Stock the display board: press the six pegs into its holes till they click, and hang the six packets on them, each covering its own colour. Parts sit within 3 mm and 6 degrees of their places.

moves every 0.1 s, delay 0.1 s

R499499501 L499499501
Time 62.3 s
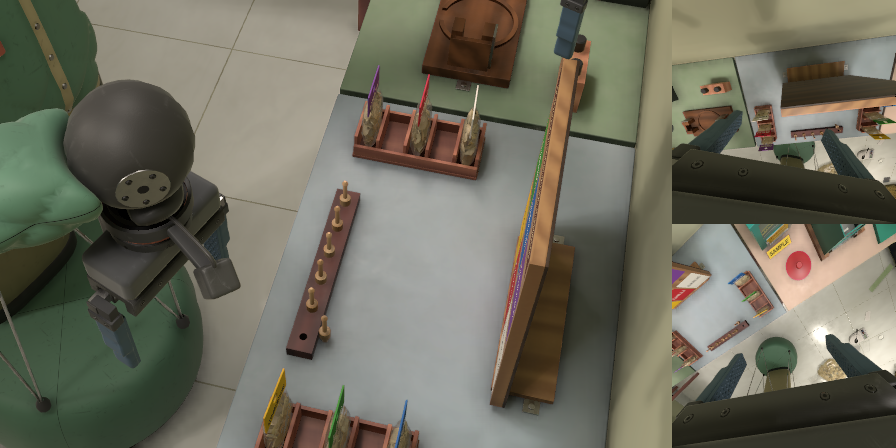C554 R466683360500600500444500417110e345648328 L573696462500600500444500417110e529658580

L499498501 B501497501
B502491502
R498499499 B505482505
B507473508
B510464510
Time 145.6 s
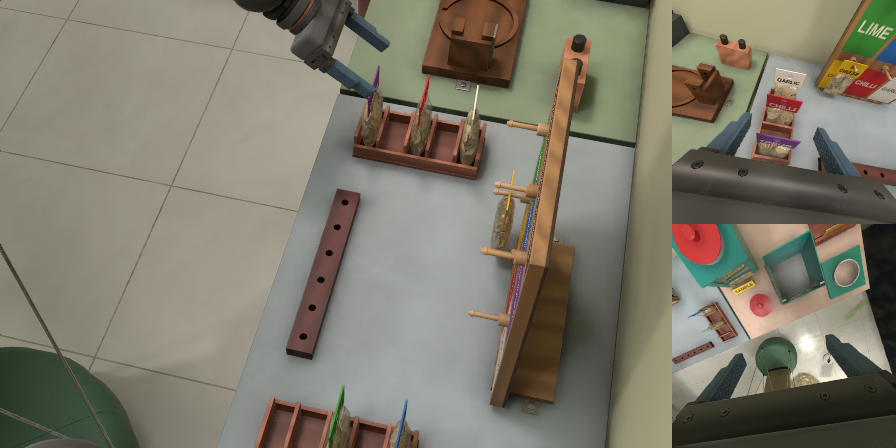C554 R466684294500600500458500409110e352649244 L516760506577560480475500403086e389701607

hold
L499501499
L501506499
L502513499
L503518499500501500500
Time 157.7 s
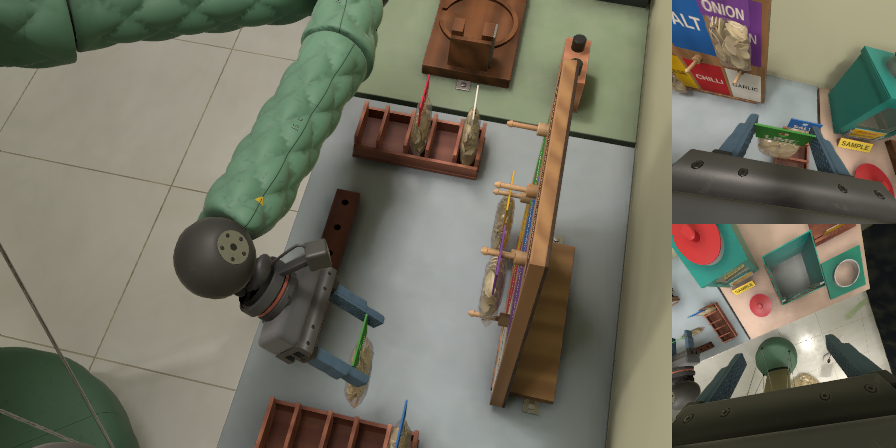C554 R466683294500600500458500409110e351647244 L514750391578560481476500403069e502720523

L525486548e475490555
L526486548e472491555
L526486549e469493553
L526485549e468490549
L525487548e468491544
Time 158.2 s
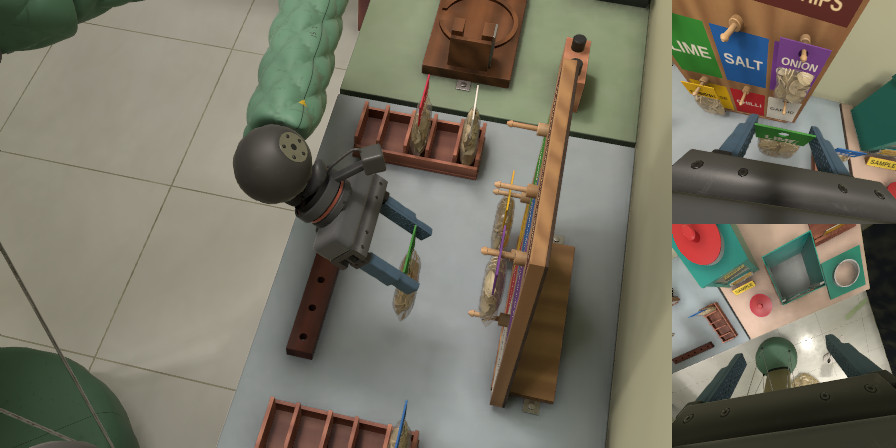C554 R466683294500600500458500409110e351647244 L529743417578560481476500403069e486714553

L525487548e467493541
L525485547
L526485549
L525486547
L525486545
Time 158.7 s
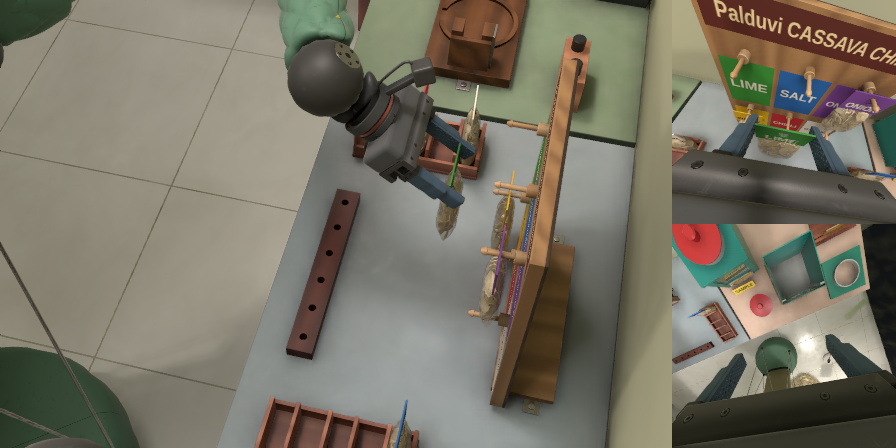C554 R466683294500600500458500409110e351648244 L543736443578560481476500403069e466710575

L525488537
L523491524
L518495510
L511498501
L504498498
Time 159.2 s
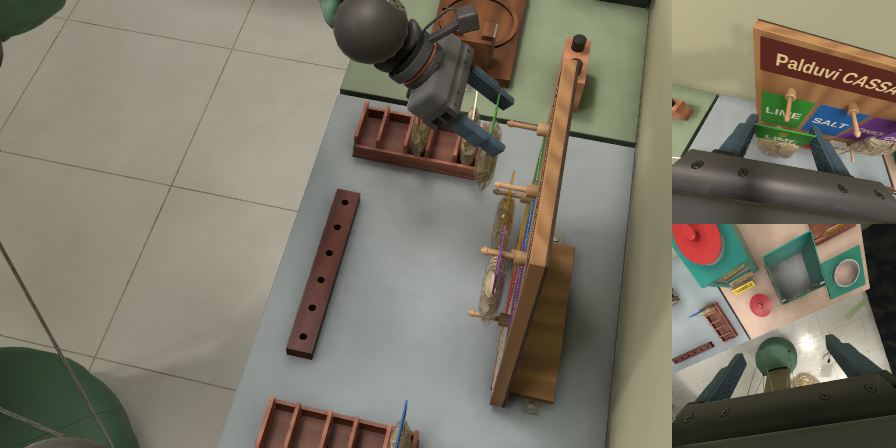C554 R466684294500600500458500409110e351648244 L555733455578560481476500403069e460710580

hold
hold
L498498500
hold
hold
hold
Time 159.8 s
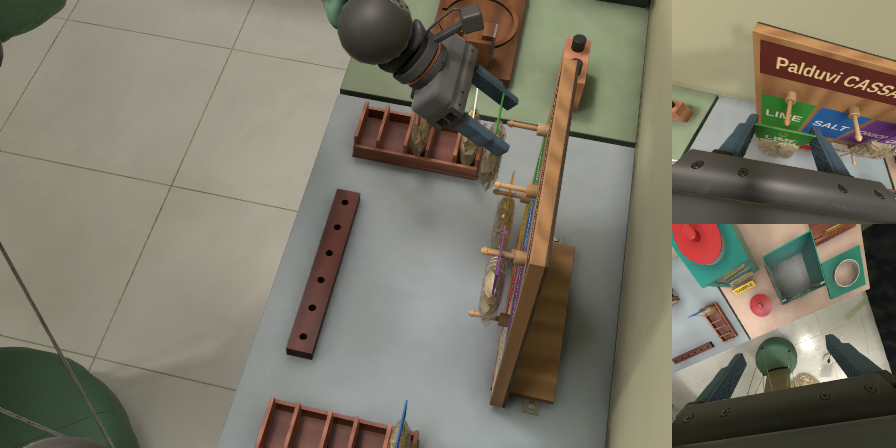C554 R466683294500600500458500409110e351648244 L555733455578560481476500403069e460710580

L498498498
hold
L498498498
hold
hold
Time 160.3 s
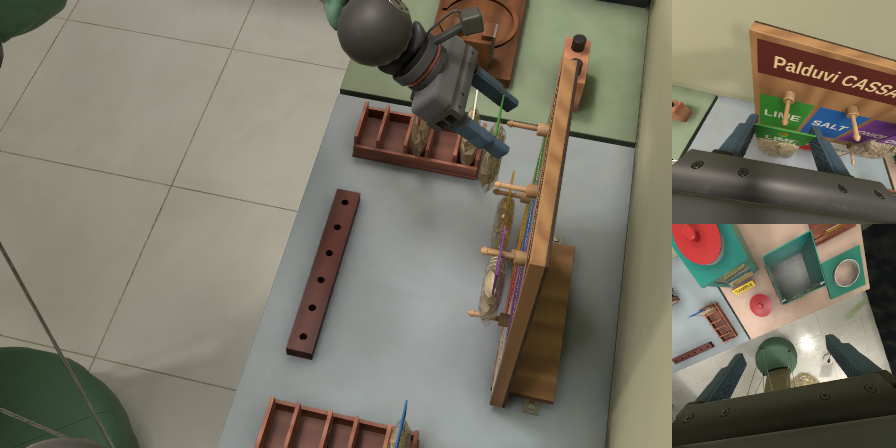C554 R466683294500600500458500409110e351648244 L555733454578560481476500403069e461710579

L501498500
L504498499
L508498497e510498493
L511498496500499499500
L513498496
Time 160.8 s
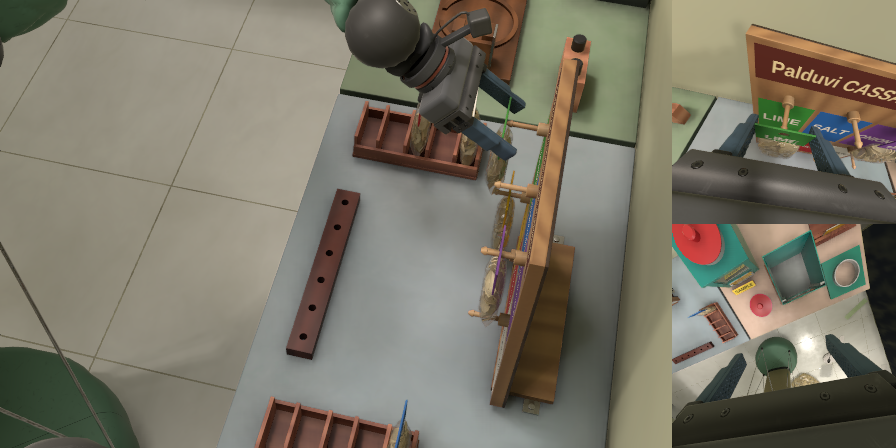C554 R466683294500600500458500409110e351648244 L558733453578560481476500403069e462709578

L512500496
L509499497
L504499499
hold
hold
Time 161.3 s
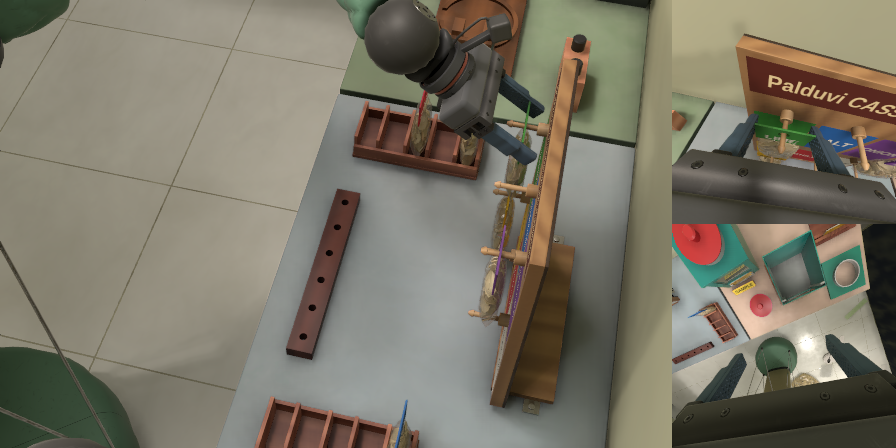C554 R466683294500600500458500409110e351648244 L563734452578559482477500403069e465710576

hold
L499498499
L499498499500500500517
hold
hold
hold
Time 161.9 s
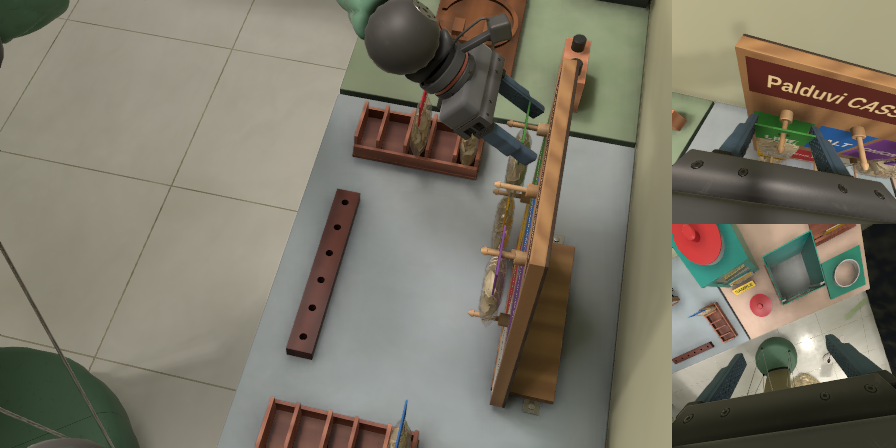C554 R466684294500600500458500409110e351648244 L563734452578560482477500403084e465710576

L498498500
L494498501
L488499502
L478499505
L469499509
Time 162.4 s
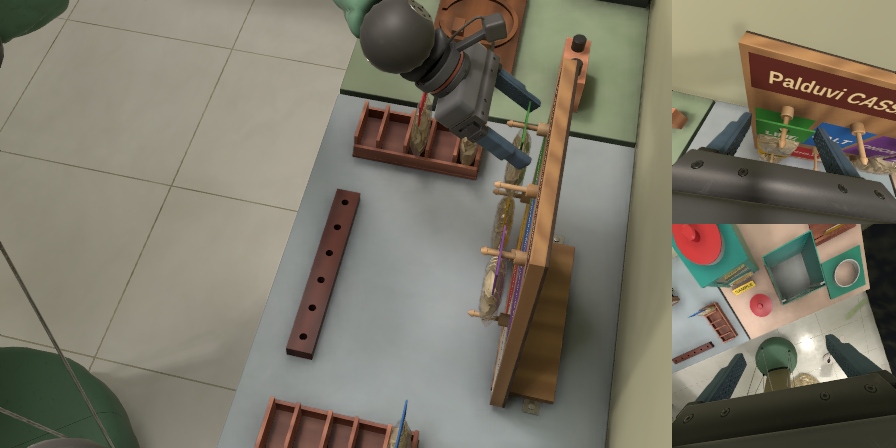C554 R466684294500600500458500409110e351648244 L560734453578560482477500403086e462709578

L466503517
L468509525
L475515533
L481521541
L485524544500501501500
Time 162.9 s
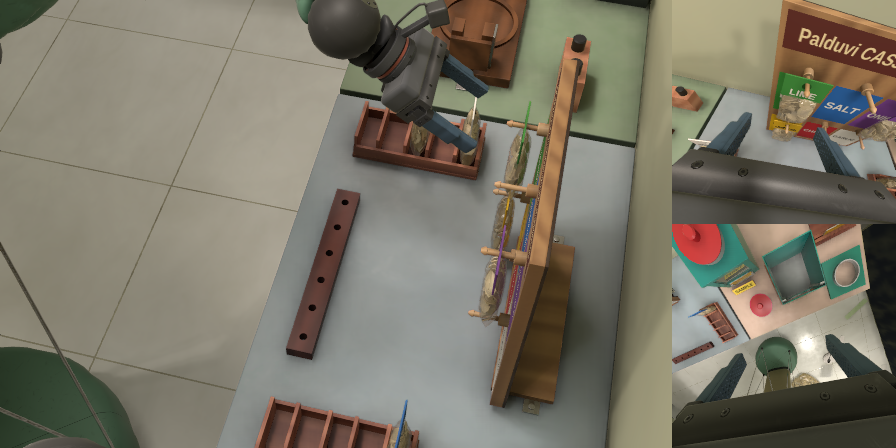C554 R466683294500600500458500409110e351648244 L544740466578559482477500403086e442708591

L486525546
L485526547e455495520
L485525545e457495517
L487522542e462495513
L489520538e468493510
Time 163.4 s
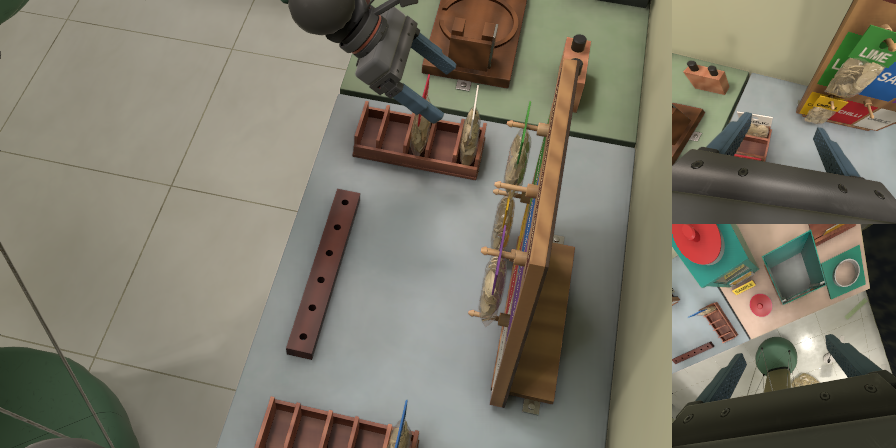C554 R466683294500600500458500409110e351648244 L537754491578560481476500403086e416704602

L492514526e481496505
L495507515
L497503507
hold
hold
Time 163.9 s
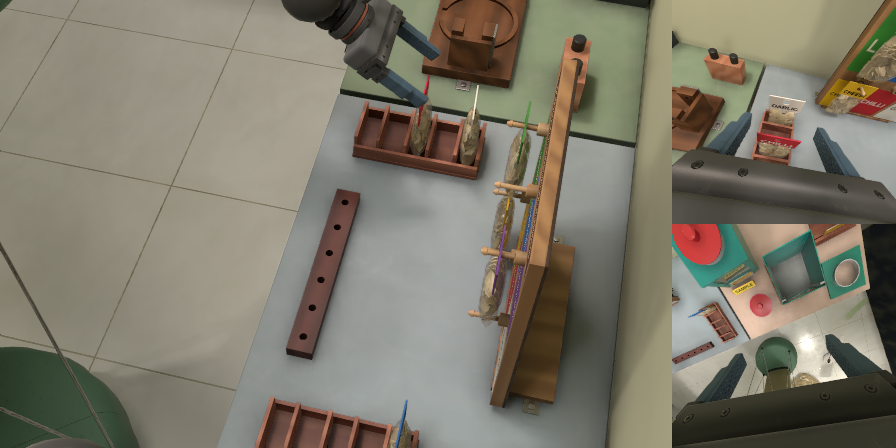C554 R466684294500600500458500409110e351648244 L534760502578560481476500403086e408703605

hold
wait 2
L499497500
hold
L499498500
hold
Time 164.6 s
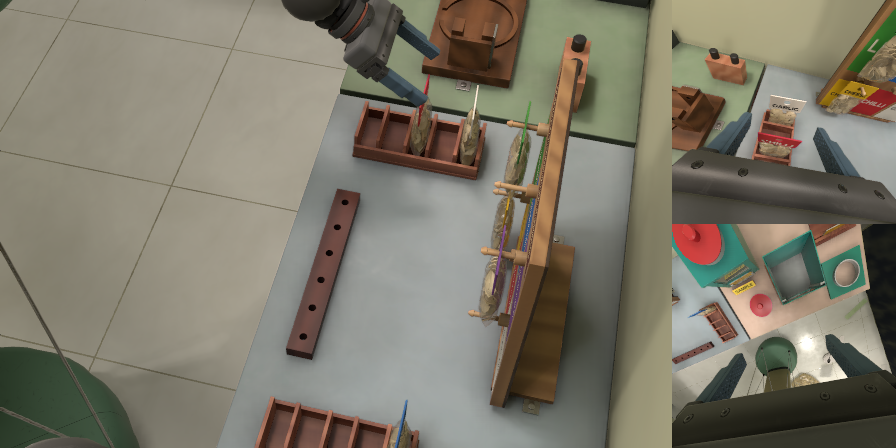C554 R466683294500600500458500409110e351647244 L534760502578560481476500403086e408703605

hold
L500502500
L501506499500501500500
L502512498
L503518498
L502519499
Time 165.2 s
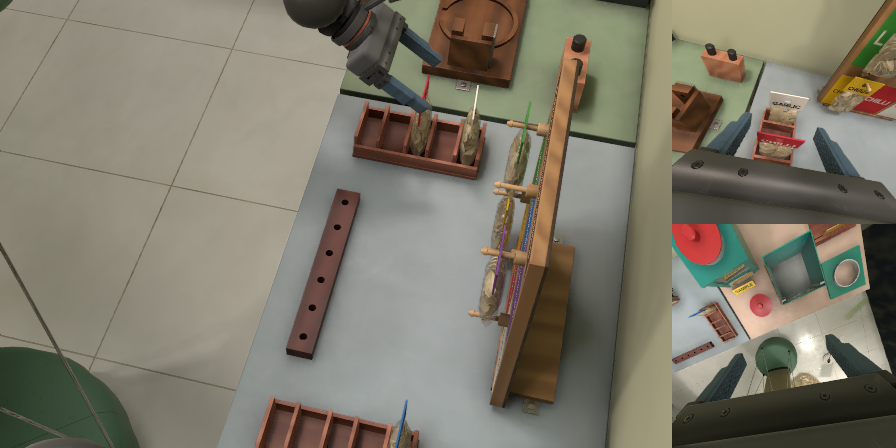C554 R466683294500600500458500409110e351647244 L536766502577560480475500403086e411703604

L500518499
L499512499
L499507500
hold
hold
